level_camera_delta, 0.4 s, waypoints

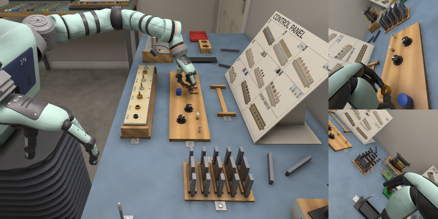R -162 261 245, -1 100 0, 100 1 -1, 81, tips 13 -10 103, 18 89 104, 3 90 105. L 74 423 717, 0 100 0, -67 0 74, 6, tips 15 -25 90, 15 -51 91, 5 -37 58. Base. Camera 457, -1 59 81, 100 1 0

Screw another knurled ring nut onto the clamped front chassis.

R499500500 L407465492500520500494t500497499i500503499m500500498 B500500500
